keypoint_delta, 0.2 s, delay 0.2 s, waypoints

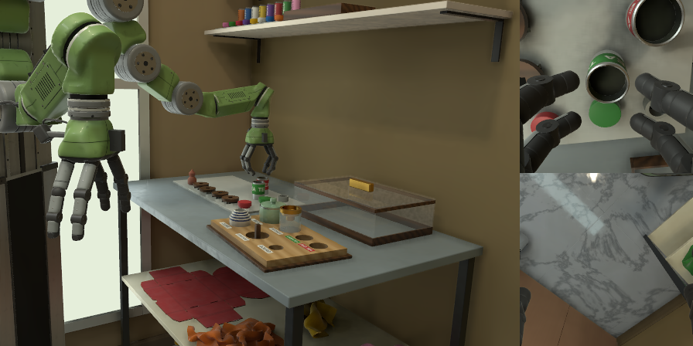R -249 219 736, 0 100 0, 19 0 98, 126, tips 18 -74 147, 18 74 147, -18 74 147, -18 -74 147. L 6 321 1676, 0 100 0, 92 0 39, 41, tips 18 29 146, 18 -28 146, -18 -28 146, -18 28 146. Base. Camera 429, 1 19 98, 100 -3 0

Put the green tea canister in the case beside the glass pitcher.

R500500500 L500530500496500498504500502t500500500i500500500m500500500r500500500 B500500500
